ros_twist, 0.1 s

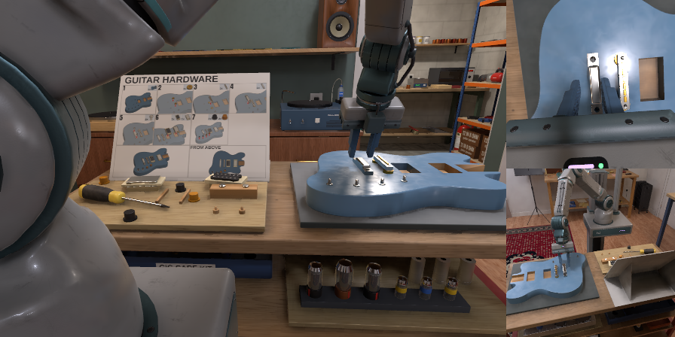R 564 -345 959, 39 0 -92, 0 -100 0, 29. Camera -96 -152 1134, 95 7 -31, 7 -100 -2

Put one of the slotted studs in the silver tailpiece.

twist: {linear: {x: -0.043, y: 0.168, z: 0.047}, angular: {x: -0.35, y: 0.18, z: -0.22}}
gripper: {position: 0.026}
